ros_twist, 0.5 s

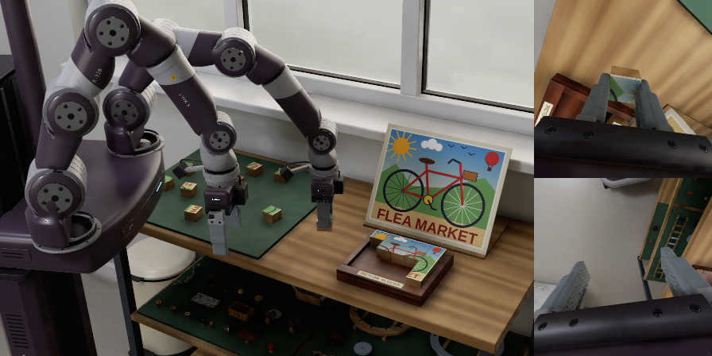R 342 -74 251, 0 0 -100, 0 100 0, 94. L 486 259 96, 0 5 -100, -2 100 5, 35. Base. Camera 739 -1333 1085, -21 85 -48, 98 21 -6

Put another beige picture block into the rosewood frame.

right_twist: {linear: {x: 0.000, y: -0.001, z: 0.000}, angular: {x: 0.00, y: 0.00, z: 0.00}}
right_gripper: {position: 0.094}
left_twist: {linear: {x: 0.191, y: -0.051, z: -0.011}, angular: {x: 0.46, y: -0.05, z: -0.68}}
left_gripper: {position: 0.027}
cmd_vel: {linear: {x: 0.000, y: 0.000}, angular: {z: 0.000}}
